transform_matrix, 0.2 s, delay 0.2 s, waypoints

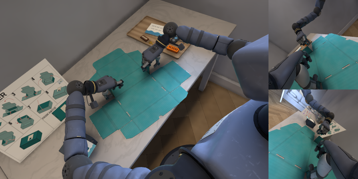R 563 -92 86, 0 24 -97, 1 97 24, 30, tips 16 16 107, 16 78 108, 6 43 75, -10 40 66, -22 39 60. L 563 126 86, 0 -24 -97, 0 97 -24, 29, tips 16 -16 107, 16 -77 107, 6 -44 74, -10 -40 66, -21 -39 59. Base. Camera 88 238 811, 50 -22 -84, -58 -81 -13
right matrix: -1.000 0.007 0.002 0.563 0.007 0.971 0.239 -0.092 0.000 0.239 -0.971 0.086; gripper: 0.030; thumb: 0.016 0.016 0.107; index: 0.016 0.078 0.108; middle: 0.006 0.043 0.075; ring: -0.010 0.040 0.066; little: -0.022 0.039 0.060
left matrix: -1.000 -0.002 0.004 0.563 -0.003 0.971 -0.238 0.126 -0.004 -0.238 -0.971 0.086; gripper: 0.029; thumb: 0.016 -0.016 0.107; index: 0.016 -0.077 0.107; middle: 0.006 -0.044 0.074; ring: -0.010 -0.040 0.066; little: -0.021 -0.039 0.059
base: 0.000 0.000 0.000

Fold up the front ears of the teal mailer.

right matrix: -1.000 0.001 0.000 0.474 0.001 0.988 0.152 -0.138 0.000 0.152 -0.988 0.055; index: 0.015 0.078 0.107; middle: 0.006 0.044 0.074; little: -0.021 0.039 0.060
left matrix: -1.000 0.004 -0.001 0.475 0.004 0.973 -0.232 0.172 0.001 -0.232 -0.973 0.056; gripper: 0.030; index: 0.016 -0.078 0.107
base: 0.000 0.000 -0.001
